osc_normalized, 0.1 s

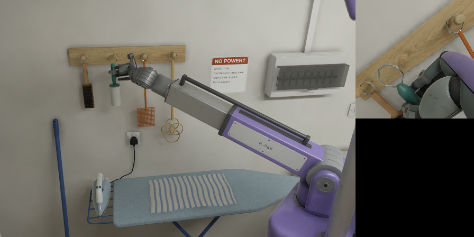R 899 156 1374, 90 37 -22, 39 -92 5, 12, tips 15 31 122, 21 58 122, 4 58 123, -12 59 119, -28 55 107. Camera -124 971 1765, 58 -70 -43, -77 -64 1

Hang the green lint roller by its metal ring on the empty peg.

[0.038, -0.051, -0.007, 0.000, 0.000, 0.000, 1.00, 0.000, 0.000, 0.000, 0.000, 0.000, 0.000, 0.000, 0.000, 0.000, 0.000, 0.000, 0.000, 0.000, 0.000, 0.000]
